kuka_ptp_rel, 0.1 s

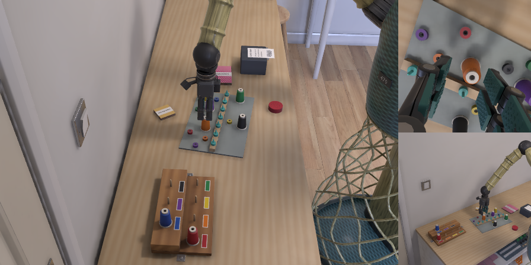R joints 130 30 17 113 -64 -36 67, 671 -285 101, 1 0 -100, -36 -93 0, 45. Torso joints 693. Base. Camera 1066 863 1080, -23 -71 -67, -95 31 0

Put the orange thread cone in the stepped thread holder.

PTP_REL {A1 0.06, A2 0.08, A3 -0.24, A4 0.13, A5 -0.14, A6 0.20, A7 -0.01}
